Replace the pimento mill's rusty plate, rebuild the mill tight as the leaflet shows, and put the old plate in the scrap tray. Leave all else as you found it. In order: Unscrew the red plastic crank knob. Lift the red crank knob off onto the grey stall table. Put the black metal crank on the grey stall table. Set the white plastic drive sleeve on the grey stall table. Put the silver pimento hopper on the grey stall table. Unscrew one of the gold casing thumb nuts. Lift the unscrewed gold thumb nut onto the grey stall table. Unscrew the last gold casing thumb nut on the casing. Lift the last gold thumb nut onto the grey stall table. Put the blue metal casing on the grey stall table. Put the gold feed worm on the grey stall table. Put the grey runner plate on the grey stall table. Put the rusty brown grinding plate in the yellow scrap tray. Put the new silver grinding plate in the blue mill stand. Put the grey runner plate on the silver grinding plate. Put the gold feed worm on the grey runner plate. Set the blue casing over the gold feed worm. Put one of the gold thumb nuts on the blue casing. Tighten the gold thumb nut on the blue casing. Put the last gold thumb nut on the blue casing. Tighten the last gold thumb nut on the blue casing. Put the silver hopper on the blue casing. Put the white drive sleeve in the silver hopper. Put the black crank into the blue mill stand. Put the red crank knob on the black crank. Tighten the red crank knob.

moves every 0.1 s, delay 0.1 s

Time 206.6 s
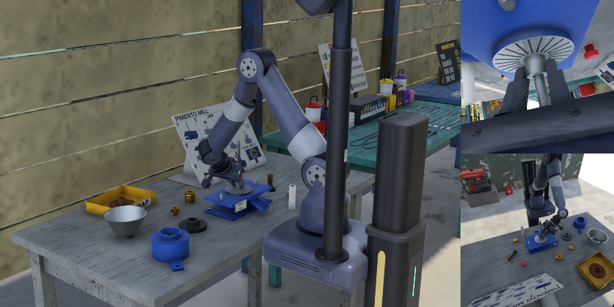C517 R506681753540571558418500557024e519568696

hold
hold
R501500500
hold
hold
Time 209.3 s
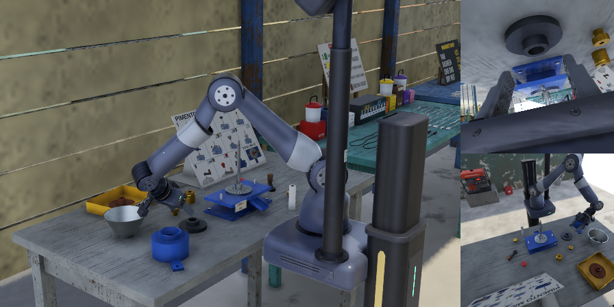C517 R462683700540571559417500556062e497581665

hold
hold
R501500501
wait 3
R507511508
R513521517
R515524520
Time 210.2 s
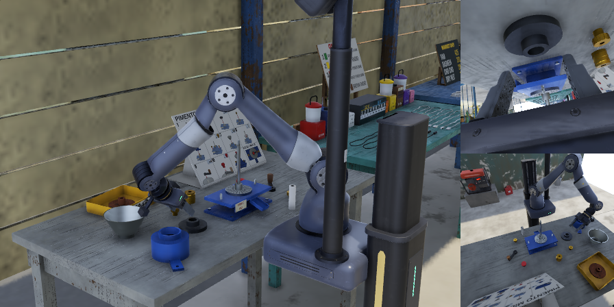C517 R463684701539571559417499556062e496581666

R514523518
R510518514
R507512509
R504506505
hold
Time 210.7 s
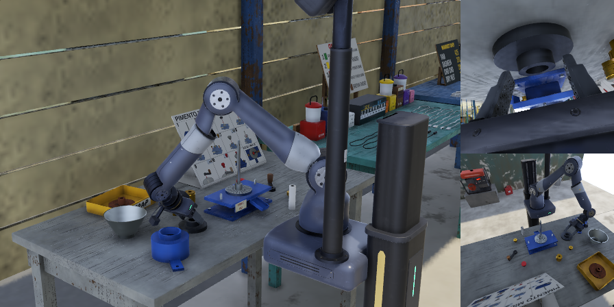C517 R469695710539571559417500556062e494585671

hold
R501500499500500500460
R501500499500500500460
R500501500500500500460
R500501501499500500460
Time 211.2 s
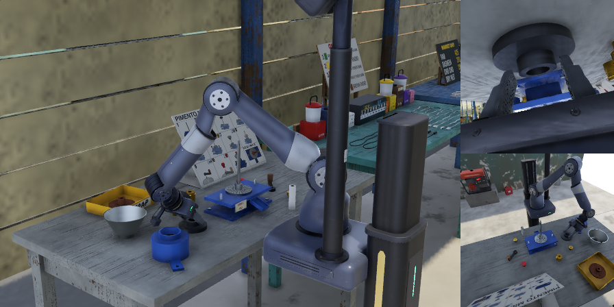C517 R469695710539571559417499556051e494585671

R501501500499500500460
R501501500500500500490
R501501500500500500490
R501501500500500500490
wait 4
R501495500
R502487501
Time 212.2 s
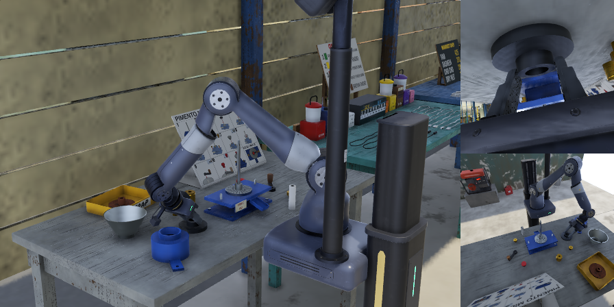C517 R469695710539571559417499556043e494585671

R505472506
R509459512
R514452517
R518452520
R519453521
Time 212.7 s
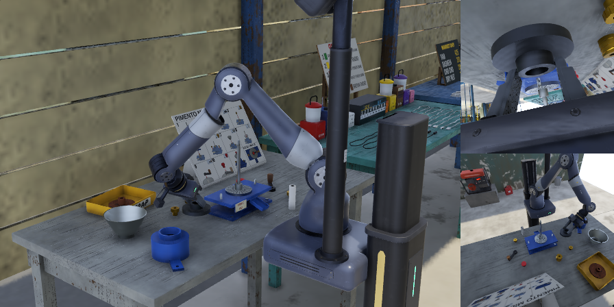C517 R473679715539571558417499556043e504573673

R519452521
R518452521
R518452521501501499500
R518452521
R518453521
